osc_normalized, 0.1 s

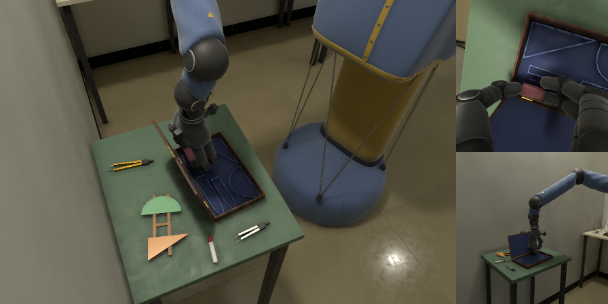R 781 -63 33, -5 -15 -99, -2 99 -15, 33, tips 0 -29 159, 15 23 158, -15 30 160. Camera 1141 470 844, -43 -45 -78, -75 66 2

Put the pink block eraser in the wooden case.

[-0.001, 0.001, -0.034, 0.001, 0.001, 0.028, 0.76, 0.000, 0.000, 0.000, 0.000, 0.000, 0.000, 0.000, 0.000, 0.000]
